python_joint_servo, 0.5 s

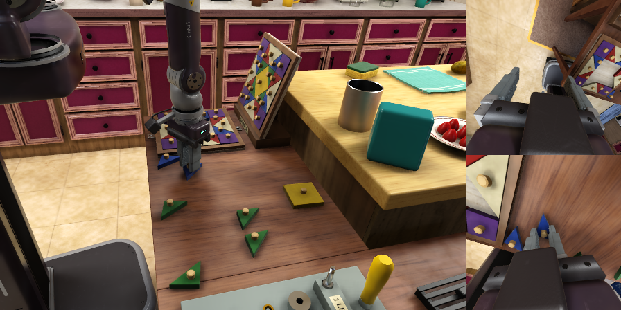R joints -3 29 66 83 -9 1 -13, 337 -176 26, 1 0 -100, 42 -91 1, 23. L joints 14 34 17 100 1 29 -14, 450 283 196, 1 0 -100, 0 -100 0, 94. Torso joints 788. Base. Camera 132 -820 502, 37 74 -55, 91 -42 5
right.servo_j([-0.047, 0.511, 1.154, 1.451, -0.165, 0.017, -0.224])
right.gripper.move(0.023)
left.servo_j([0.239, 0.586, 0.291, 1.744, 0.010, 0.509, -0.249])
left.gripper.move(0.094)
torso.move(0.788)
base.move(0.000, 0.000, 0.000)

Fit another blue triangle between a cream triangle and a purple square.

right.servo_j([-0.047, 0.477, 1.090, 1.543, -0.141, 0.023, -0.248])
right.gripper.move(0.000)
left.servo_j([0.240, 0.586, 0.291, 1.745, 0.010, 0.508, -0.249])
